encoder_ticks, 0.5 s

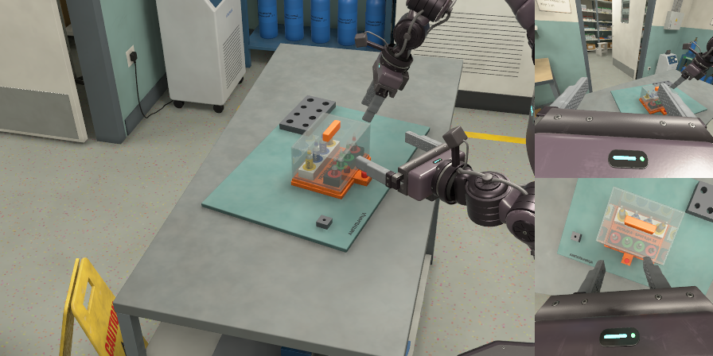R joints 130 51 -114 128 -73 1 -17, 463 -179 222, 41 2 -91, 5 -100 0, 60. L joints -8 37 49 143 -67 12 -103, 424 220 375, 73 -68 -7, -69 -73 -3, 110. Torso joints 741. Base. Camera 454 1279 1087, 14 -80 -59, -99 -13 -5
3524,2623,746,3507,1215,2055,1852,60,1959,2467,2611,3676,1291,2182,871,110,741,0,0,2048

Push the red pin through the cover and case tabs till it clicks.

3537,2622,742,3505,1218,2066,1846,60,1959,2467,2612,3677,1291,2182,872,110,741,0,0,2048
